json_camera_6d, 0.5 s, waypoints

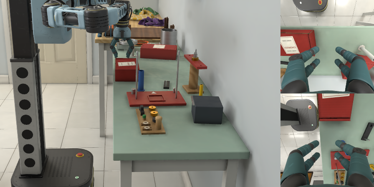R -88 -190 1871, -2 94 35, 100 0 6, 40, tips 18 -28 131, 19 28 131, -19 28 131, -19 -28 131. L -109 -315 2207, 15 93 35, -5 -34 94, 39, tips 19 28 131, 19 -28 131, -19 -28 131, -19 28 131. Base. Camera 644, 2 -94 -35
{"right": {"position": [-0.088, -0.190, 1.871], "rotation": [-0.058, -0.352, 0.934, 0.998, -0.001, 0.061], "gripper": 0.040, "thumb": [0.018, -0.028, 0.131], "index": [0.019, 0.028, 0.131], "middle": [-0.019, 0.028, 0.131], "ring": [-0.019, -0.028, 0.131]}, "left": {"position": [-0.109, -0.315, 2.207], "rotation": [-0.987, 0.163, 0.002, -0.054, -0.342, 0.938], "gripper": 0.039, "thumb": [0.019, 0.028, 0.131], "index": [0.019, -0.028, 0.131], "middle": [-0.019, -0.028, 0.131], "ring": [-0.019, 0.028, 0.131]}, "base": [0.000, 0.000, 0.000]}

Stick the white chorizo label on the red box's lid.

{"right": {"position": [-0.087, -0.189, 1.870], "rotation": [-0.058, -0.353, 0.934, 0.998, -0.001, 0.061], "gripper": 0.039, "thumb": [0.018, -0.028, 0.131], "index": [0.019, 0.028, 0.131], "middle": [-0.019, 0.028, 0.131], "ring": [-0.019, -0.028, 0.131]}, "left": {"position": [-0.109, -0.315, 2.208], "rotation": [-0.987, 0.160, 0.002, -0.055, -0.348, 0.936], "gripper": 0.040, "thumb": [0.019, 0.028, 0.131], "index": [0.019, -0.028, 0.132], "middle": [-0.019, -0.028, 0.131], "ring": [-0.019, 0.028, 0.131]}, "base": [0.000, 0.000, 0.000]}
